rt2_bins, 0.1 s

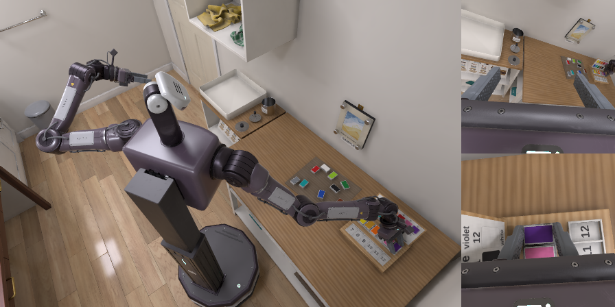R 230 -832 41, -29 -48 -83, -86 52 0, 44. L 371 367 543, 57 -66 -48, -56 -75 36, 110. Base. Camera -377 -484 1260, 53 34 -78, 41 -90 -11

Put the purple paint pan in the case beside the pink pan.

0 128 128 128 128 128 128 130 128 128 128 128 128 128 0 128 128 128
